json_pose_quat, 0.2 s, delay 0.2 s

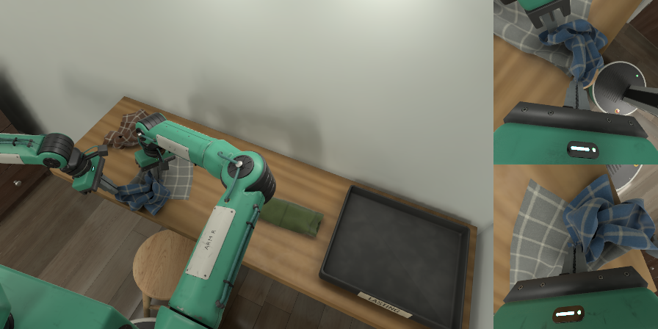R 587 75 24, -14 10 -99, -81 57 17, 2. L 483 161 58, 14 -39 -91, -94 -34 0, 3. Base. Camera 85 -393 927, 57 18 -80, 31 -95 0
{"right": {"position": [0.587, 0.075, 0.024], "rotation": [0.039, 0.459, -0.884, -0.074], "gripper": 0.002}, "left": {"position": [0.483, 0.161, 0.058], "rotation": [0.121, 0.800, -0.562, 0.175], "gripper": 0.003}, "base": [0.000, 0.000, 0.000]}

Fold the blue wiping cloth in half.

{"right": {"position": [0.590, 0.074, 0.012], "rotation": [0.039, 0.459, -0.885, -0.074], "gripper": 0.000}, "left": {"rotation": [0.121, 0.800, -0.561, 0.175], "gripper": 0.001}}
